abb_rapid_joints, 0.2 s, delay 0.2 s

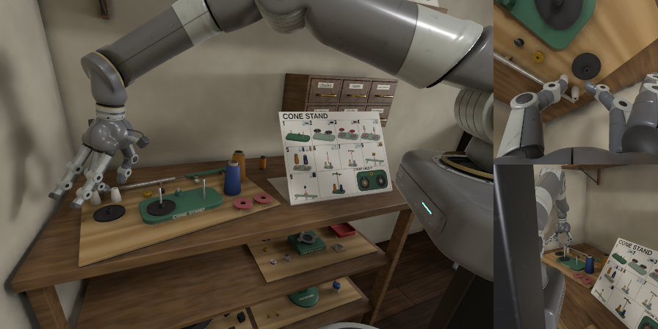R joints 4 62 9 55 -27 64 -100, 830 4 875, 15 1 -99, 5 100 2, 30, tips 0 -28 176, 30 122 159, 0 26 178, -30 122 159. Torso joints 755. Base. Camera 347 447 1170, 24 -89 -38, -96 -28 5
MoveAbsJ [4.1,61.7,9.3,55.4,-26.9,64.0,-99.6], vmax, fine, tool0;
g_MoveTo 30.3;
Set_thumb [0.0,-28.1,175.8];
Set_index [30.3,122.3,159.2];
Set_middle [0.0,25.5,177.6];
Set_ring [-30.3,122.3,159.2];
Set_torso [755.0];
Set_base [0.0,0.0,0.0];

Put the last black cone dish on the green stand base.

MoveAbsJ [0.6,62.5,7.6,57.0,-26.6,61.3,-91.2], vmax, fine, tool0;
Set_thumb [0.0,-27.9,176.6];
Set_index [30.3,125.2,156.4];
Set_middle [0.0,25.8,177.7];
Set_ring [-30.3,125.2,156.4];
